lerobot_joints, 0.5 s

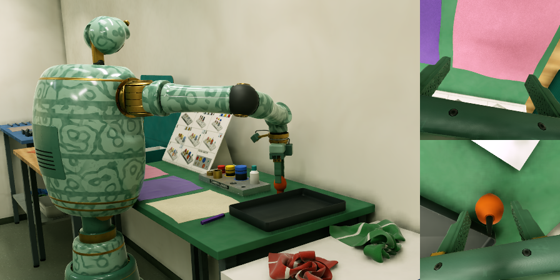R joints 95 71 -105 95 -118 88 -122, 457 -439 914, 0 0 -100, 86 50 0, 60. L joints 119 59 -113 135 123 -95 89, 351 232 1015, 2 0 -100, 22 97 0, 110. Torso joints 337. Base. Camera -801 -1448 1336, 67 72 -17, 72 -69 -5
{"right_j1.pos": 95.0, "right_j2.pos": 70.6, "right_j3.pos": -104.6, "right_j4.pos": 94.6, "right_j5.pos": -117.6, "right_j6.pos": 87.7, "right_j7.pos": -121.6, "right_grip.pos": 54, "left_j1.pos": 118.9, "left_j2.pos": 59.2, "left_j3.pos": -113.1, "left_j4.pos": 135.0, "left_j5.pos": 122.7, "left_j6.pos": -94.5, "left_j7.pos": 88.8, "left_grip.pos": 100, "t1.pos": 336.6, "forward.pos": 0.0, "left.pos": 0.0, "turn_left.pos": 0.0}

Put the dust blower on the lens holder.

{"right_j1.pos": 93.1, "right_j2.pos": 70.0, "right_j3.pos": -104.6, "right_j4.pos": 93.6, "right_j5.pos": -117.2, "right_j6.pos": 85.5, "right_j7.pos": -120.8, "right_grip.pos": 52, "left_j1.pos": 118.9, "left_j2.pos": 59.2, "left_j3.pos": -113.2, "left_j4.pos": 135.0, "left_j5.pos": 122.7, "left_j6.pos": -94.5, "left_j7.pos": 88.8, "left_grip.pos": 100, "t1.pos": 336.7, "forward.pos": 0.2, "left.pos": 0.1, "turn_left.pos": 0.0}
